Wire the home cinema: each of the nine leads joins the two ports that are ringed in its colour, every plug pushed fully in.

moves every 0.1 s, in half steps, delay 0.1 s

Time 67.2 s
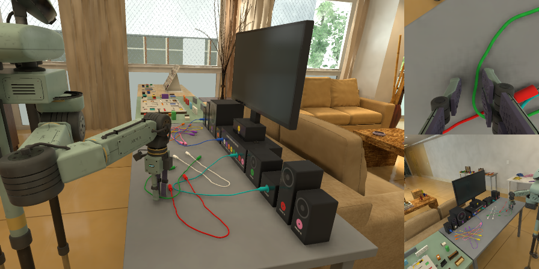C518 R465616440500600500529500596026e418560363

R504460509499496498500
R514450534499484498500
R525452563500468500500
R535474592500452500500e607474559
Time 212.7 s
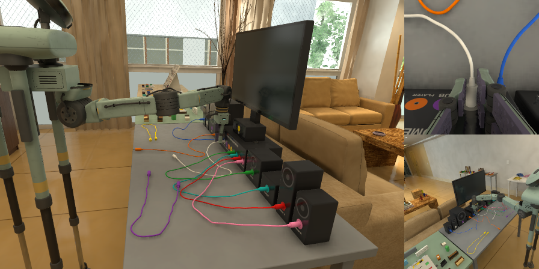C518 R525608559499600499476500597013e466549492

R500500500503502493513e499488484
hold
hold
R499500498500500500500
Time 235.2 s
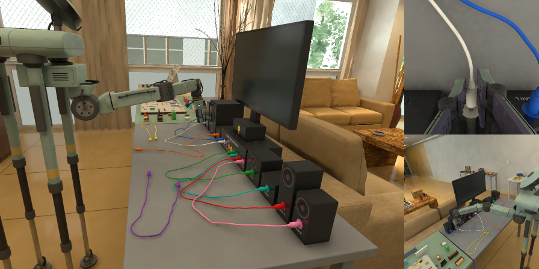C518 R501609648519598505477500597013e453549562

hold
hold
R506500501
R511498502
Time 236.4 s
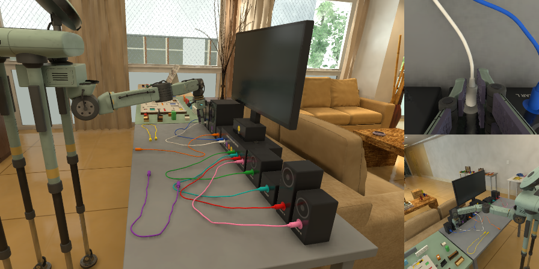C518 R503609649517599504477500597013e451550567

R502500499503500493510
R499500498502500496509
hold
hold
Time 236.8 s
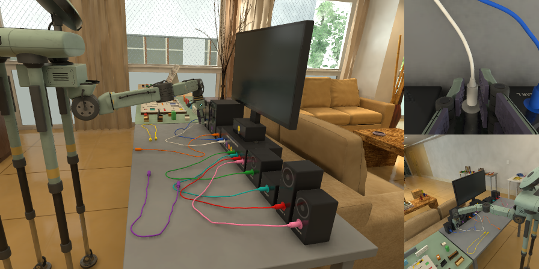C518 R503609649519598505477500597022e452550564

hold
R497500500
R494500499
hold
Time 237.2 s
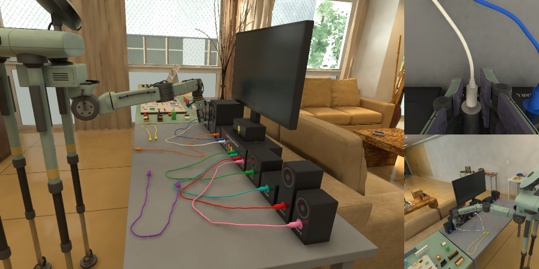C518 R502609649519598505477500597022e452550564

hold
hold
R500500500500500500478
hold
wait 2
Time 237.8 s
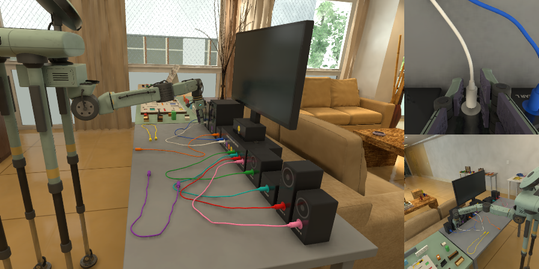C518 R502609649519598505477500597016e452550563

hold
hold
hold
hold
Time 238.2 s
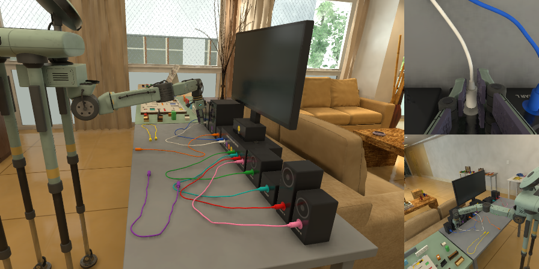C518 R502609649519598505477500597013e452550563

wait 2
R506500501
R514500502
R519500503
R525502504500500497500
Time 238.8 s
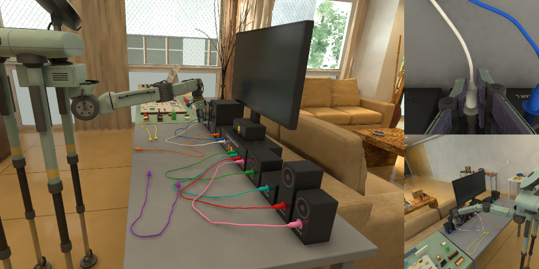C518 R502609649518598504477500597013e452550564

hold
hold
hold
R519500503
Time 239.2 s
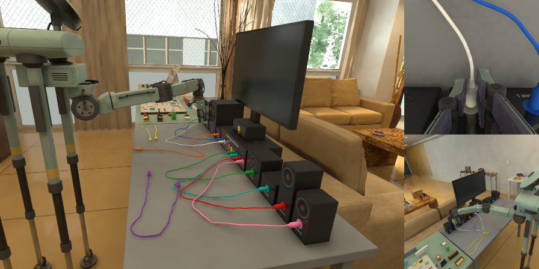C518 R502609649517599503477500597013e451551567

hold
hold
R510500500e505490489
R502500499503500493510e509486481
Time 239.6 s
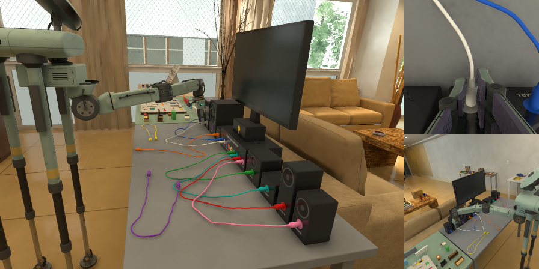C518 R503609649517598504477500597013e451550566

R500500497
hold
R500500500500500500500
hold
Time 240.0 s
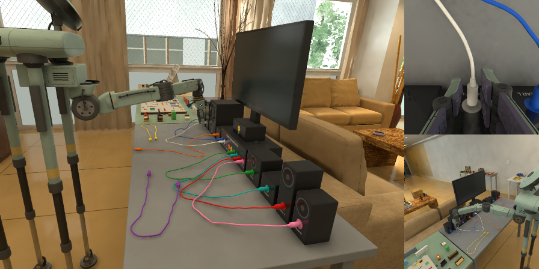C518 R503609649520598504477500597023e452549564

R496500501
R494500499
hold
hold
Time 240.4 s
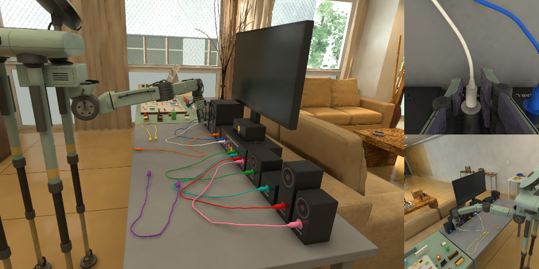C518 R502609649519598504477500597023e452549564

R498500501500500500477
hold
hold
hold
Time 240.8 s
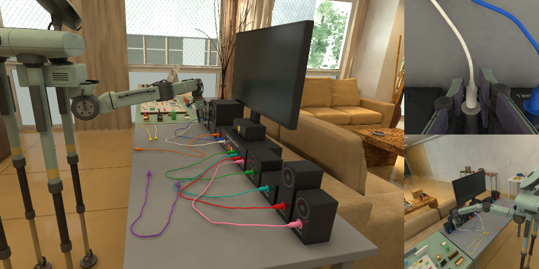C518 R502609649519598504477500597014e452549564

hold
hold
hold
hold
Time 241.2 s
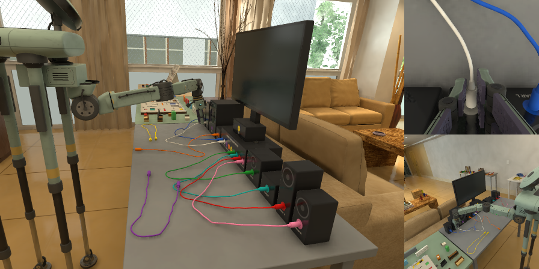C518 R502609649519598504477500597013e452549564

R506500501
R511500502
R519500503
R522500504
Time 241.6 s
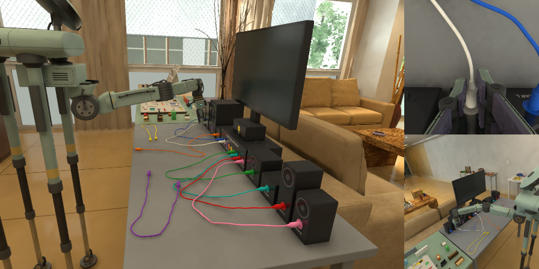C518 R502609649518598503477501597013e451550566

R522500504
R522500504
hold
hold
